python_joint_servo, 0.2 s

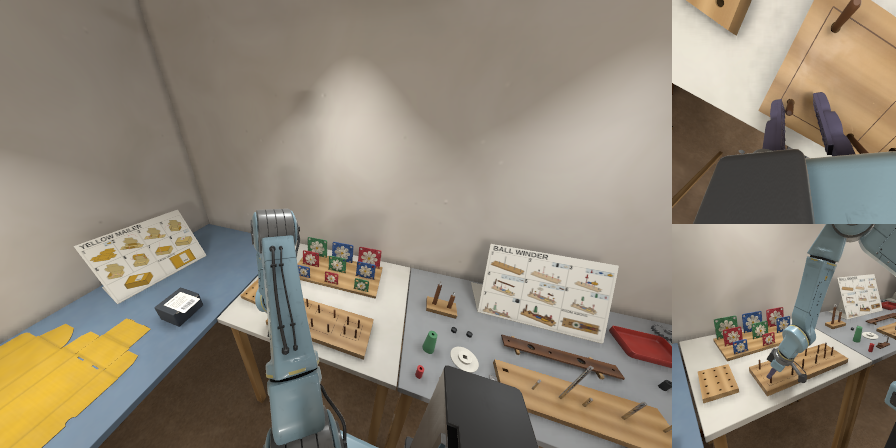R joints 55 51 9 119 27 -22 -18, 413 -391 66, 31 -36 -88, -76 -65 0, 30. Torso joints 584. Base. Camera -29 99 817, 30 -82 -50, -94 -34 0
arm.servo_j([0.958, 0.885, 0.165, 2.076, 0.474, -0.387, -0.308])
arm.gripper.move(0.030)
torso.move(0.584)
base.move(0.000, 0.000, 0.000)

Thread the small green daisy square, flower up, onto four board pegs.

arm.servo_j([0.935, 0.819, 0.143, 2.090, 0.480, -0.325, -0.325])
